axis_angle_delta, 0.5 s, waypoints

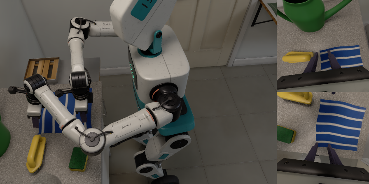R 391 83 64, 9 -6 -99, -11 -99 5, 42. L 595 83 90, 28 -7 -96, -10 -99 4, 42. Base. Camera 267 755 1021, -12 -61 -78, -98 20 -1

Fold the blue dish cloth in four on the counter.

right position: 0.3 3.0 -3.2; rotation: 0.91 -0.08 0.41 0.5
left position: 0.1 1.0 -5.7; rotation: -0.83 -0.52 -0.20 0.4
base: 0.0 0.0 0.0
